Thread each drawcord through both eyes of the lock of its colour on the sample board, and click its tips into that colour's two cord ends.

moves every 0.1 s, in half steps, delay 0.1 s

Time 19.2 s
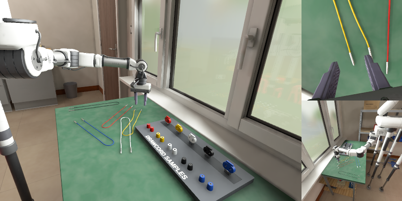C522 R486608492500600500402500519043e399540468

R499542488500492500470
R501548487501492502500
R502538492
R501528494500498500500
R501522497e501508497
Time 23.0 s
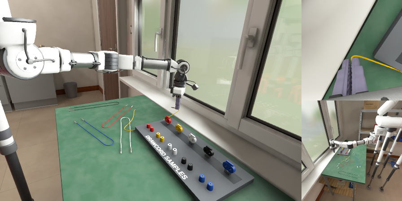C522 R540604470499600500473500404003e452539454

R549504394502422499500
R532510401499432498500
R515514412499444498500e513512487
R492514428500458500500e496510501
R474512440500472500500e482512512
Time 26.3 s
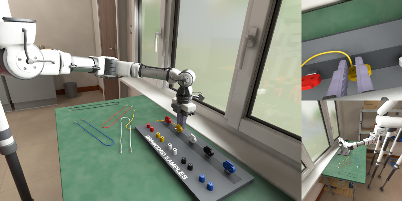C522 R537608428500600500549500413014e450545453

R503466501
R494458495e497476507
R477468487e485482513
R466486482e478492515
R467504479
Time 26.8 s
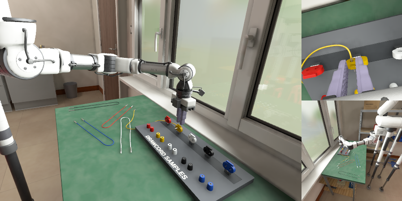C522 R534601426500600500549500413014e448542456

R475520485
R488530493
R497534499
R502536499
R502528499
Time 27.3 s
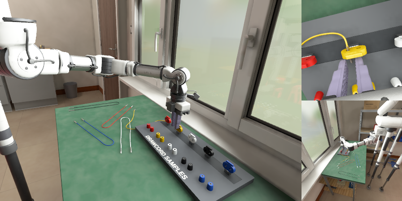C522 R530606424500600500549500413014e445545456

R500514500
hold
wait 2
R500500500500500500486
hold
hold
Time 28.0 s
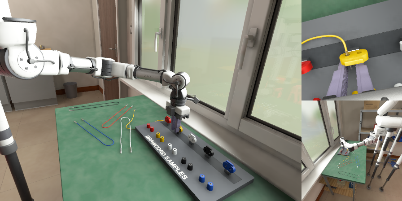C522 R530610424500600500549500413014e446547456

hold
hold
hold
R496500498
R488502493
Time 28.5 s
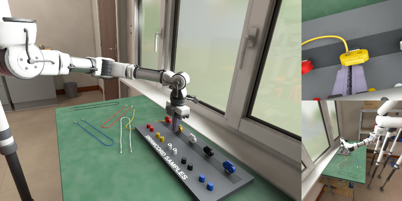C522 R530610424500600500549500413004e446547456

R482504488
R481506486
R485506488500500500511
hold
hold
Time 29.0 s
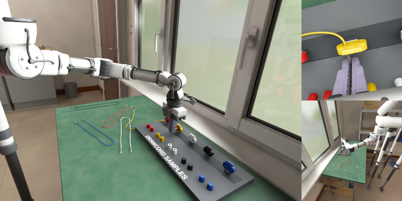C522 R526611422500600501550501413004e443548457

R500500500
hold
hold
R501500502496500505500
R505500504492500513500e519494492
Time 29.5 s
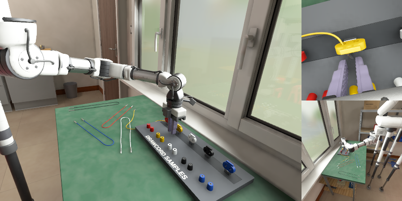C522 R526611422500600500549500413015e443548457

R509500506489500520500
R509498506489500520500
R509498506489500520500
R509498506487500521500
R507500503490500517500
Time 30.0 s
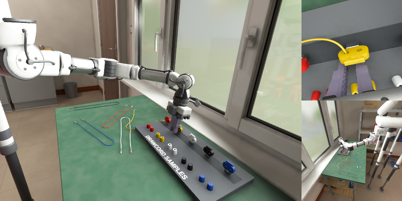C522 R528610423483598490549500413015e450548453

R503500501
hold
hold
R501500502501500502485
hold
hold
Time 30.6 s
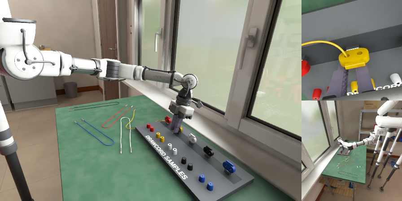C522 R528610423477596487549500413014e454548450

hold
hold
hold
hold
hold
